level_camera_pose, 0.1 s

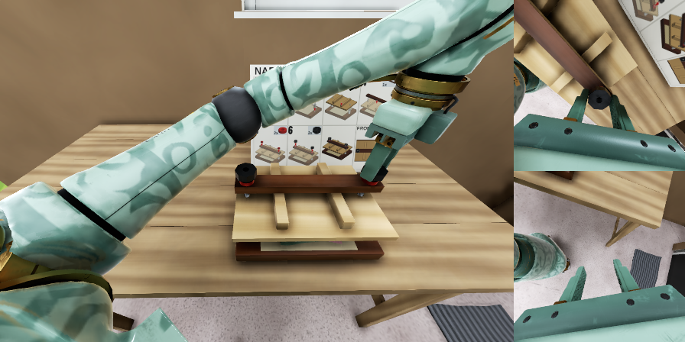R 393 208 -113, -2 91 42, 86 -20 47, 50. L 215 201 237, 0 100 0, 81 0 59, 38. Base. Head 34 41. Camera 356, 0 66 75, 100 0 0
R598552222498591542586480547050 L554550309500600500581500559038 B500500500 E500500

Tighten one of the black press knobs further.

L554550309500600500588500547030 E499500
